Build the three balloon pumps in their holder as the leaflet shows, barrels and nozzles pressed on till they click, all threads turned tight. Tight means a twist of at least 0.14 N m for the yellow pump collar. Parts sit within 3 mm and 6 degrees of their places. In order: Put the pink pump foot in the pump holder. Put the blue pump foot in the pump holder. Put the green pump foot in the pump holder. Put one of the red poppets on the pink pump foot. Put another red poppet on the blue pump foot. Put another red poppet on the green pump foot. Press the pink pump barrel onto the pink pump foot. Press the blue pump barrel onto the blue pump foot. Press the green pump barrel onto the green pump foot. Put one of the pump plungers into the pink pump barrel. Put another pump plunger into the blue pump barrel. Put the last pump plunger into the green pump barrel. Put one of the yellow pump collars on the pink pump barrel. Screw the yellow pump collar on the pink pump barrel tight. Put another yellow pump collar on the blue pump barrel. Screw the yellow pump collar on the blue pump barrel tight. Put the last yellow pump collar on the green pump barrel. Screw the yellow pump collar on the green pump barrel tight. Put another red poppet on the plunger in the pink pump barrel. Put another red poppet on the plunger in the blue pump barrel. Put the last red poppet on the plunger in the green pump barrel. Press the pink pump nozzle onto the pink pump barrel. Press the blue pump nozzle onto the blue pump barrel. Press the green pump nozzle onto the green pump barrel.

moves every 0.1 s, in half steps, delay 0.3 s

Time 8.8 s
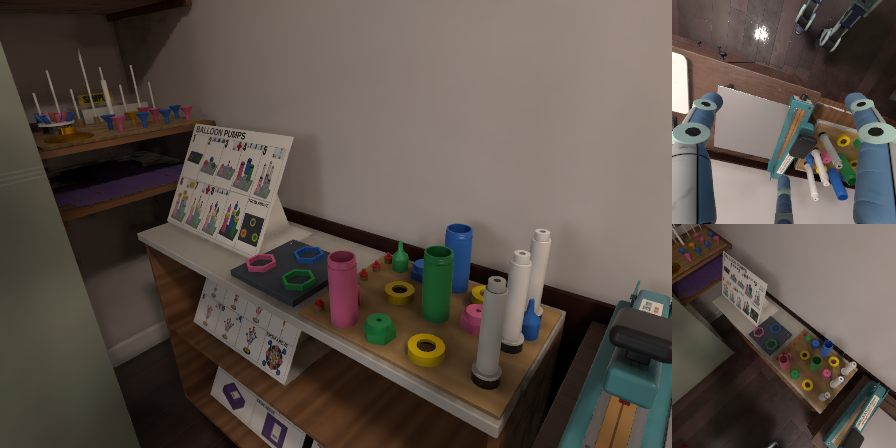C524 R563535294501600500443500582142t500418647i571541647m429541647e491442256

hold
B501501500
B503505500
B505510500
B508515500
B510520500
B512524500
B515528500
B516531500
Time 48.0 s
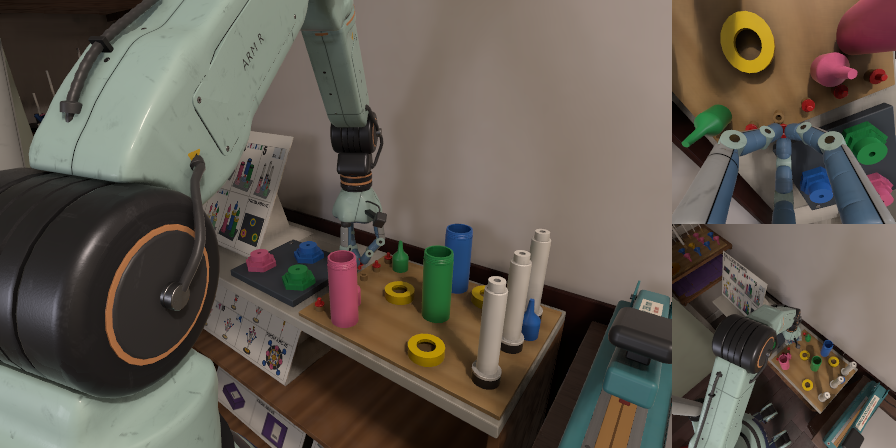C524 R506598435500600500401500513004t500490646i508505646m491505646e490475375

R396480534499502503500
R396484534498504501500
R397488531
R401494531501502502500
R406498531501502502500
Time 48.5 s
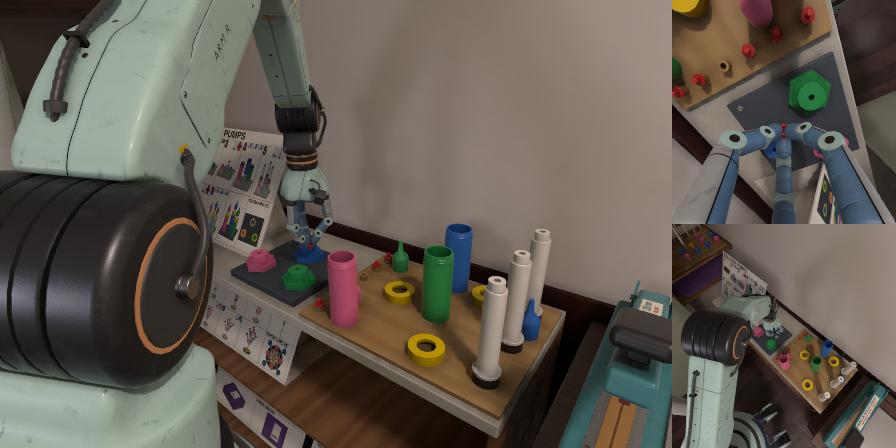C524 R479590443500600500401500515004t500490646i508505646m491505646e477471376

R428508522
R453514513500502500500
R477518508
R493518504
R500512500
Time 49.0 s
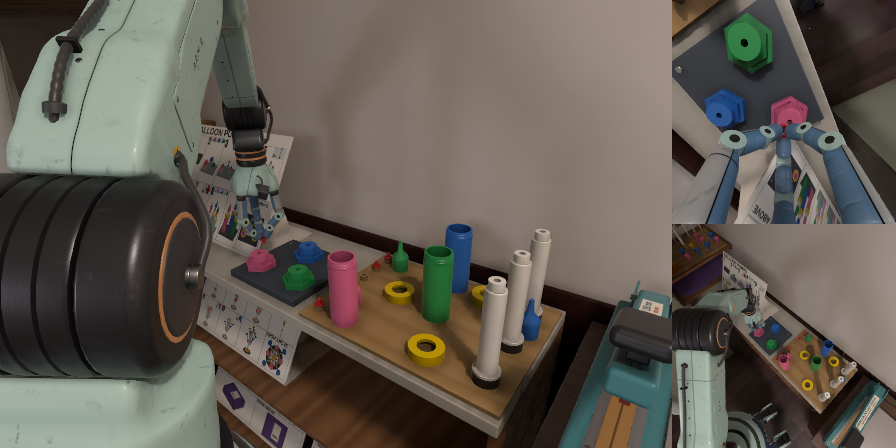C524 R455590450500600500401500517004t500490646i508505646m491505646e464475381

R500508500
R500504500
hold
hold
hold
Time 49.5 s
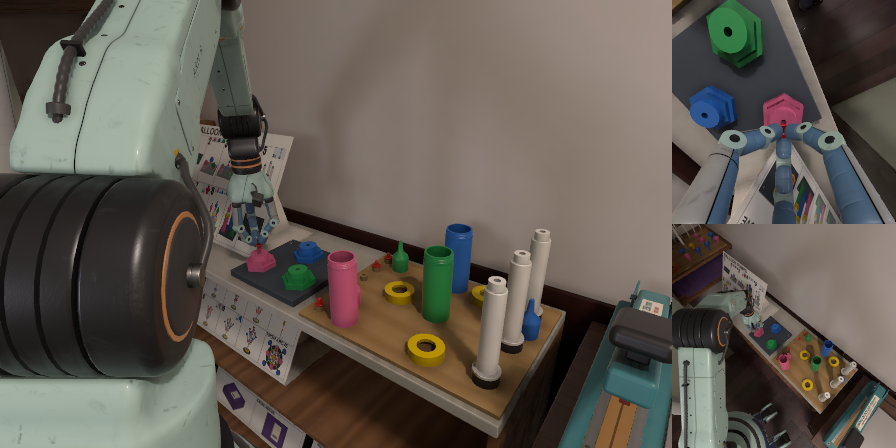C524 R453594451500600500402500518004t500490646i508505646m491505646e463477383

hold
R500504500502500504500i497497498
R502508499504500507500
R502508499
R502508499
R500508500
R500508500
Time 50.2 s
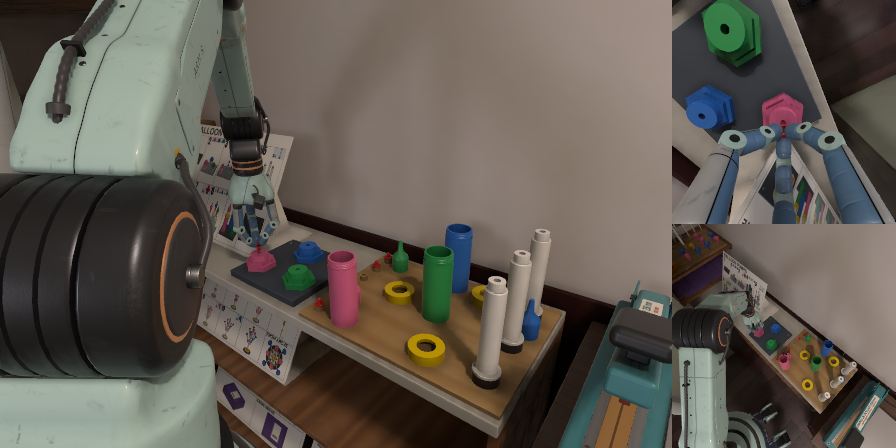C524 R454595451497600501402497518004t500490646i508505646m491505646e464477383

hold
hold
R500500500
hold
hold
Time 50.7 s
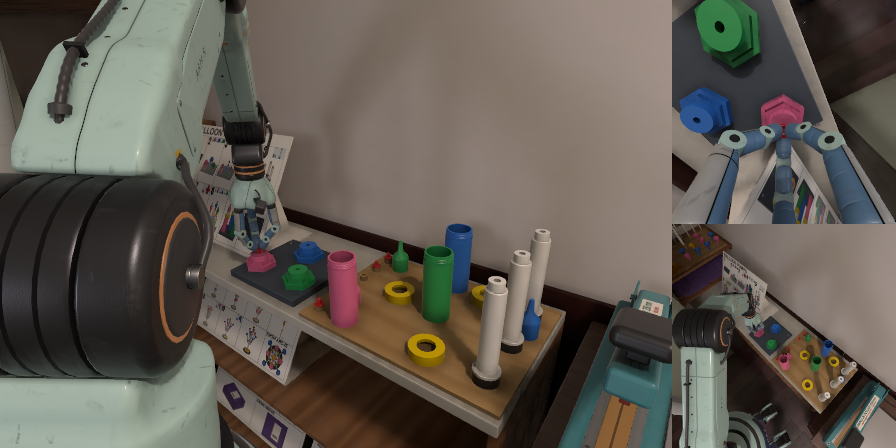C524 R454596451497600502402497518004t500490646i508505646m491505646e464478383

R500504500
R500508500
R500508500
R500506500
R500504500
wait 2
Rt500502499m503499499
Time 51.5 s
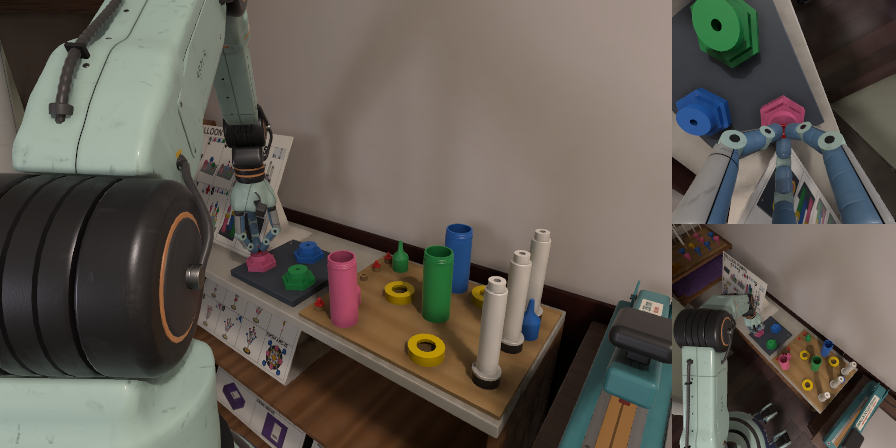C524 R454598451497600502402497518004t500490646i508505646m491505646e464479384

R500498500t500501500i499499500m501500500
Rt500499500i501501500m499501500
Rt500497500i503502500m497502500
Rt500496500
Rt500497500
Ri503501500
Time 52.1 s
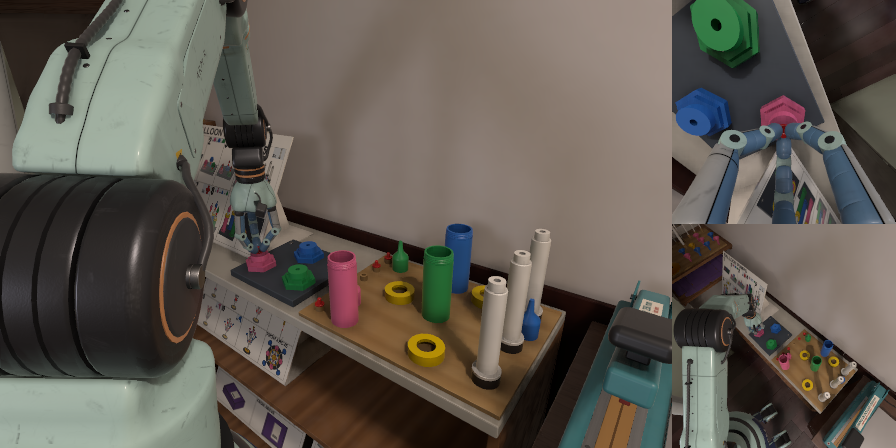C524 R454598451497600502402497518006t500489646i509505647m490505646e464479384

R502496499i502501500m499501500
R506474499t500499500
R519454497498502501500
R550450492500508500500
R580456490499514498500
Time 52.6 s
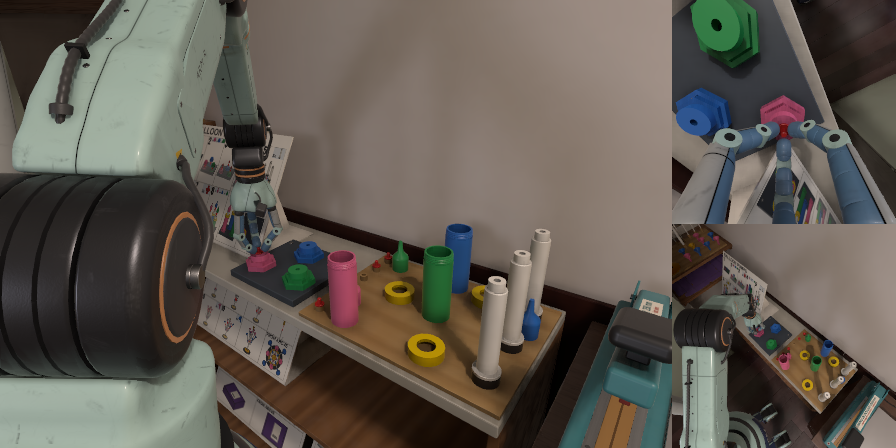C524 R454598451497600502402497518013t500485646i512507646m488507646e464479384

R599472487499518498500
R606488483499518498500
R608498482499518498500
R607504485499518498500
R607508485499518498500
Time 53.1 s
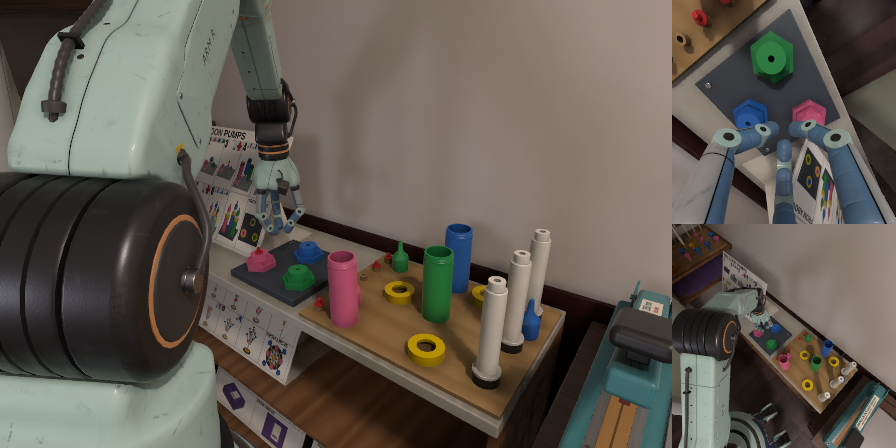C524 R473586448498600502404497529014t500485646i513507647m487508646e475471377

R609512484498518496500
R604516484498518496500
R595520487499516498500
R571528490499512498500
R544530493499506498500
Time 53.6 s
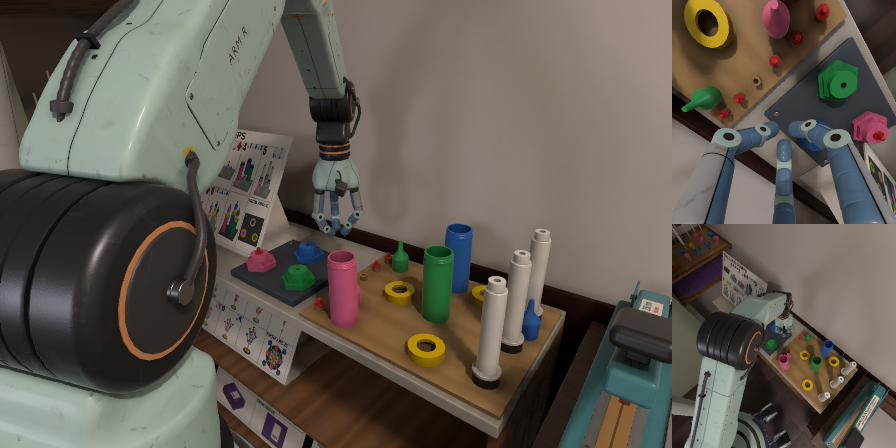C524 R500588444499600501410498543014t500485646i513507647m487508646e486473375

R519526497
R504518500
R500512500
R498508501
R498504501
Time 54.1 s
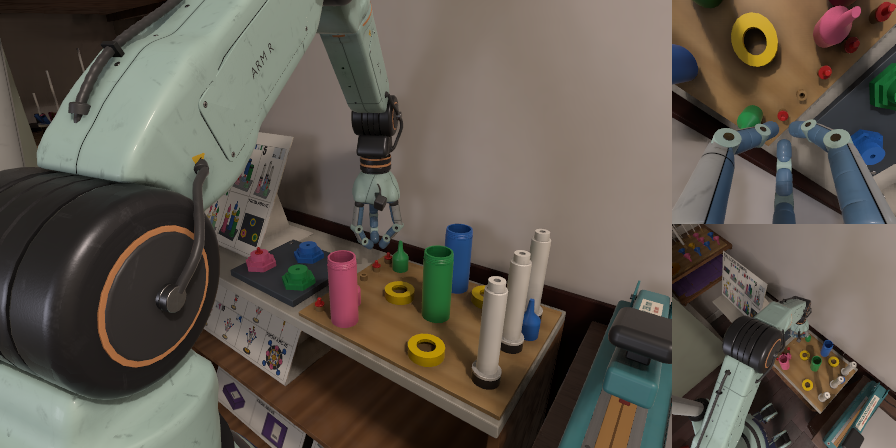C524 R517595441499600500414499551014t500485646i513507647m487508646e494479376

hold
R500500500500502500500
hold
hold
R500524500
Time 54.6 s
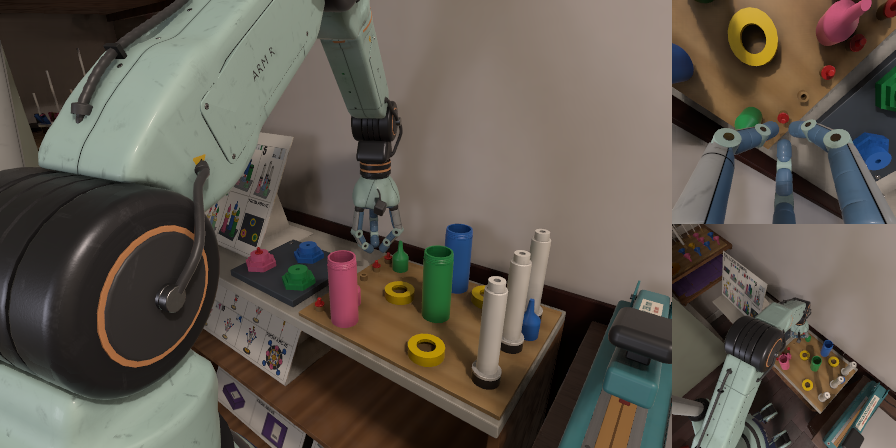C524 R517597442500600500414500551014t500485646i513507647m487508646e494480377

R500544500
R500540500
R500526500
R500514500502500499500
hold
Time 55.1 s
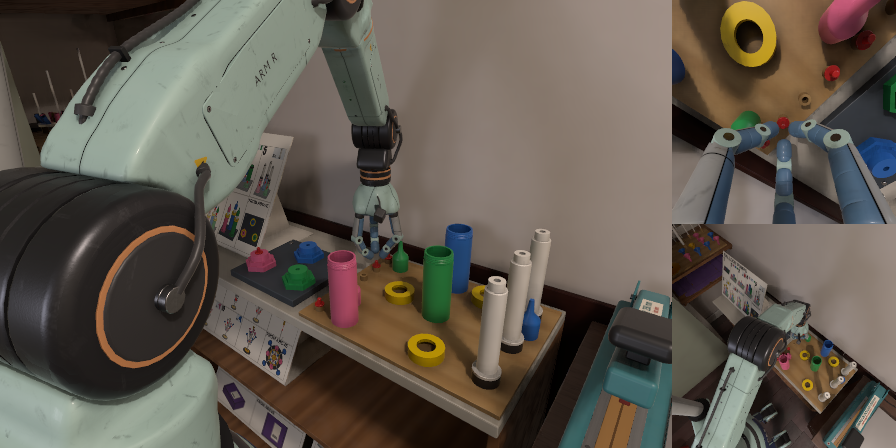C524 R517603442500600500415500552014t500485646i513507647m487508646e495484379

R499502498
hold
Rt500504500i496498500m504498500
hold
Rt500504500i496498500m504498500
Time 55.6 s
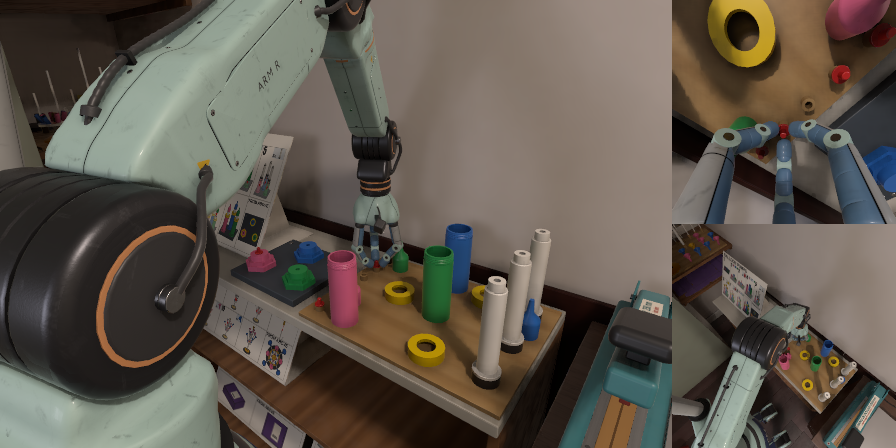C524 R517605441500600501415500552014t500485646i513507647m487508646e495485380

Rt500504500i495497500m504497500
Rt500504500m504497500
Rt500501500i499499499m501499499
Rt500503498i495497497m504498497
hold
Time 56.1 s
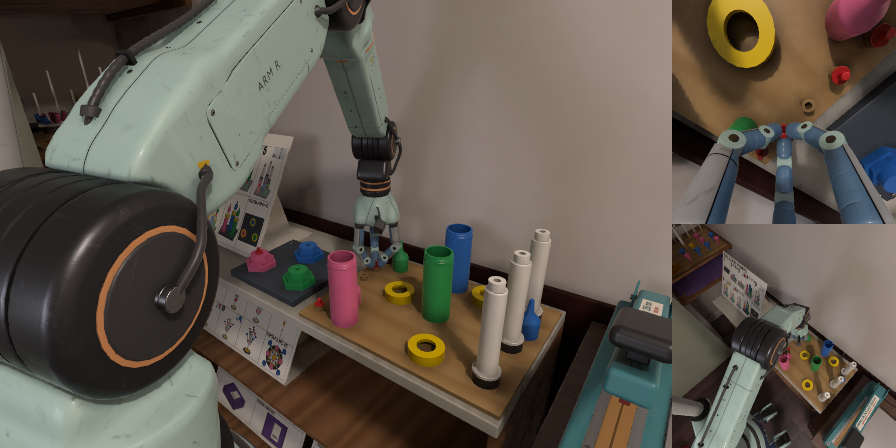C524 R517605441500600501415500552006t500489646i509505647m491506647e495485380

hold
hold
R500488500
R498472501
R484458508
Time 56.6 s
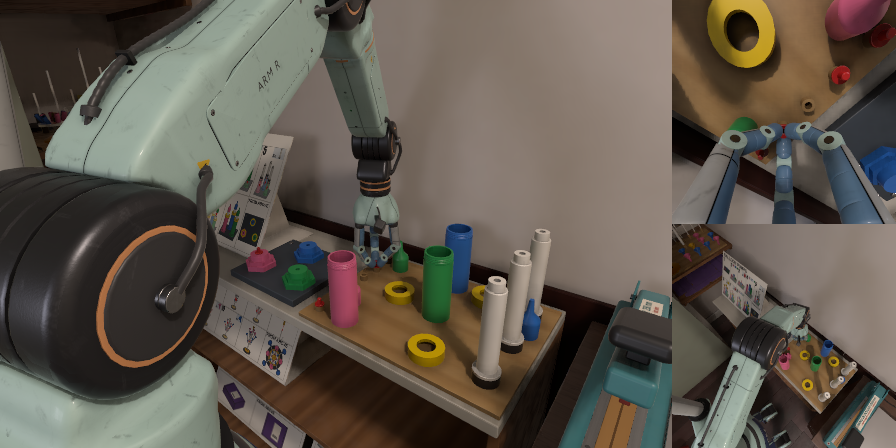C524 R517605441500600501415500552005t500490646i508505647m491505647e495485380

R464450517500502500500
R440454527
R419462535498502501500
R410470540498502501500
R410478540500502500500
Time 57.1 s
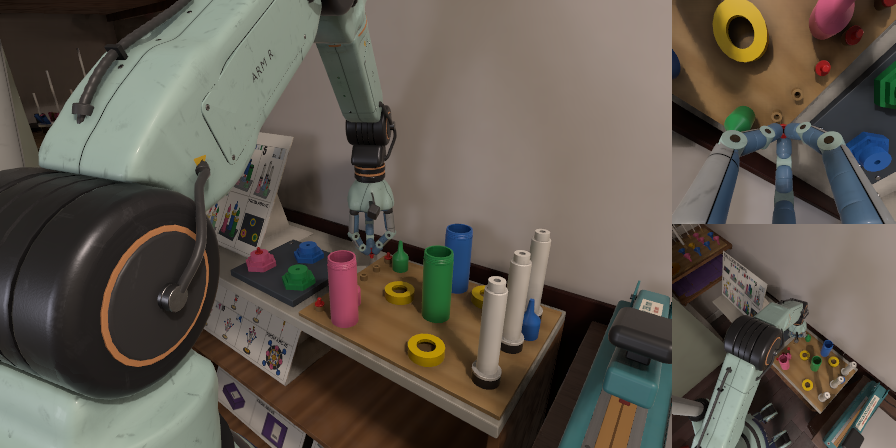C524 R513597443500600501415500552005t500490646i508505647m491505647e492480378

R412486539500502500500
R421496535
R441508526501502502500
R463516515
R483518507
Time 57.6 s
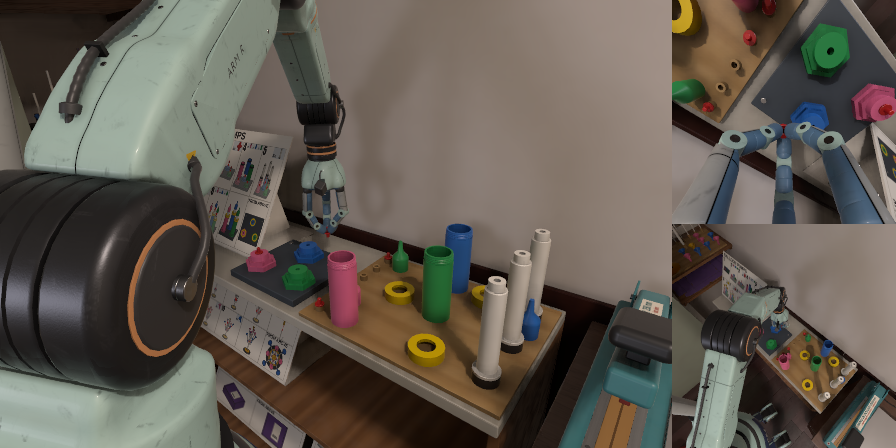C524 R489589454500600500416500554005t500490646i508505647m491505647e480479381

R496516502
R500510500
R500508500
hold
hold
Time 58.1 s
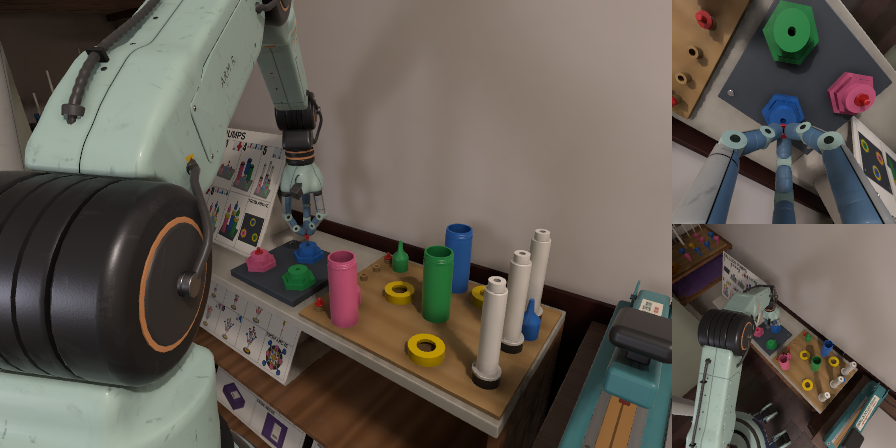C524 R480593458500600501416499555005t500490646i508505647m491505647e475482385

hold
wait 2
R502504499501500502500
R502508499503500505500
R502508499
R500508500
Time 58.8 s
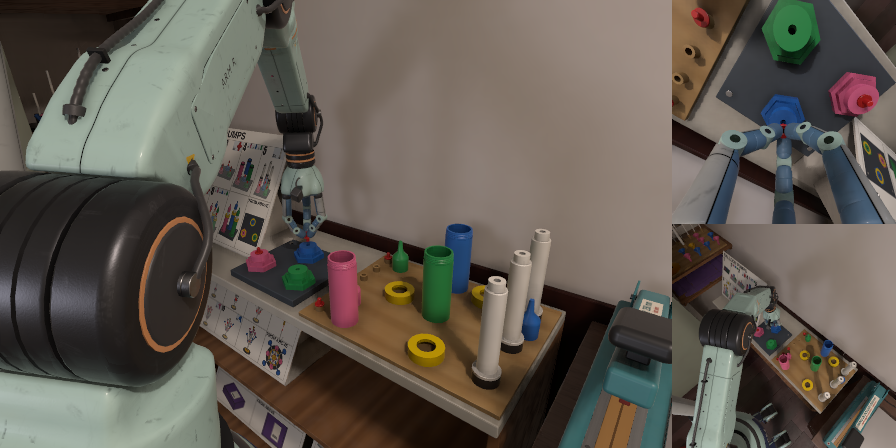C524 R480594458499600501416499555005t500490646i508505647m491505647e476483385

R500508500
R500508500
hold
hold
hold
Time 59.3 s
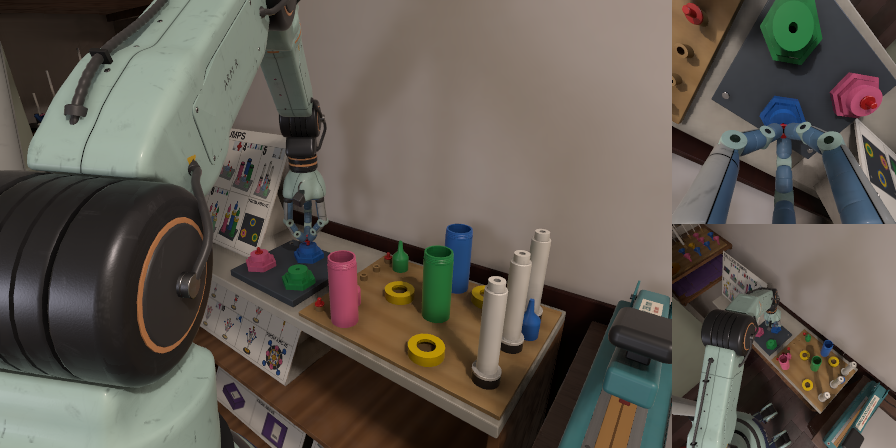C524 R480596457497600502416497555005t500490646i508505647m491505647e476483385

R500504500
R500508500
R500508500
R500506500
hold
hold
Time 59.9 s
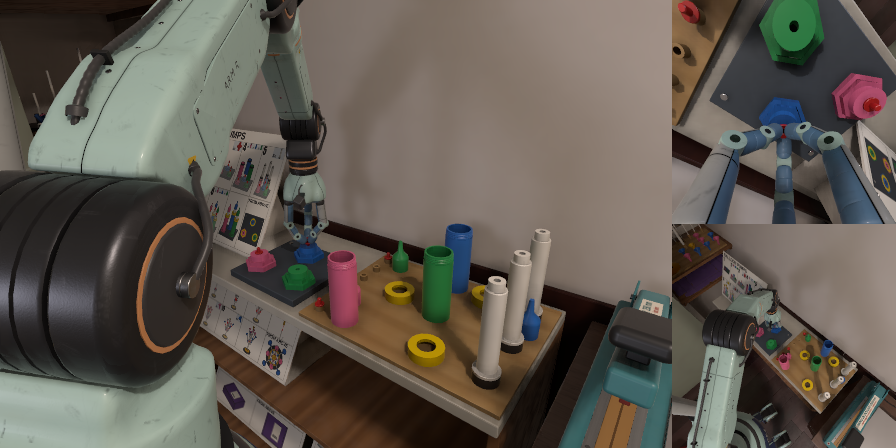C524 R480598457497600502416497555005t500490646i508505647m491505647e477484386

hold
Rt500501500i498499499m503499499
R500498500t500501500i499500500m501500500
Rt500498500i502501500m498501500
Rt500496500i504502500m496502500
hold
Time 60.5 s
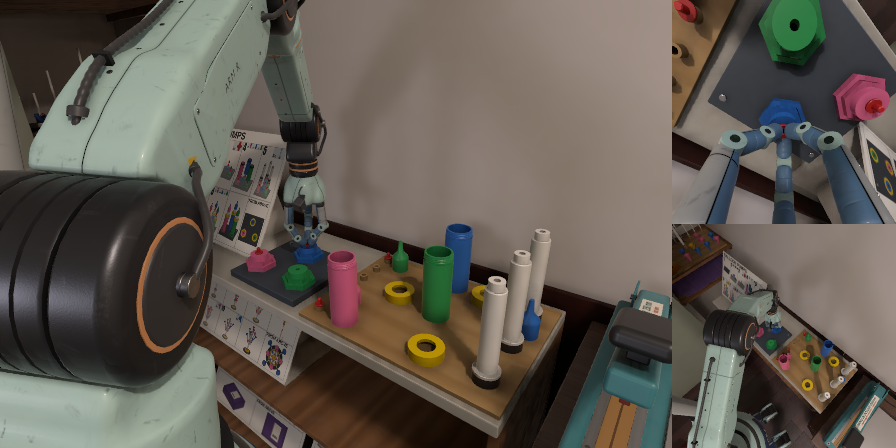C524 R480598457497600502416497555005t500489647i508505647m491505647e477485386

Ri504502500
R500496500
R501480497t500499500
R505462493500496500500
R521458471500488500500
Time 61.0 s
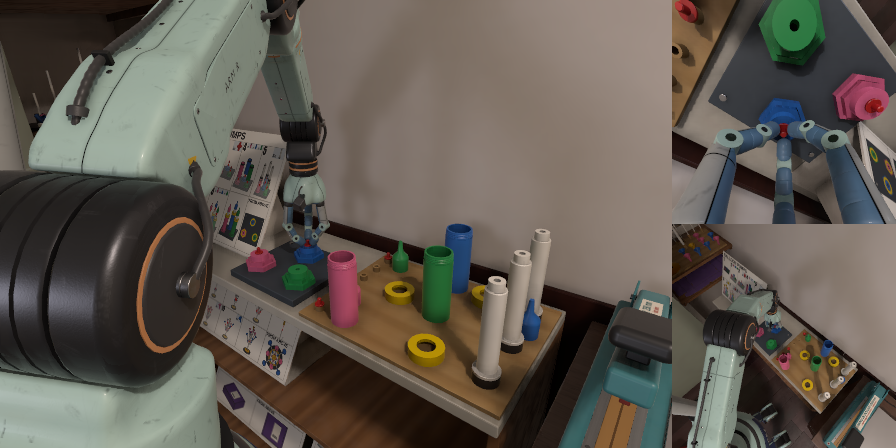C524 R480598457497600502416497555013t500485647i513507647m487507647e477484386

R535468446499482498500
R547482430499476498500
R552492423499472498500
R554498422497472499500
R552502423496472497500
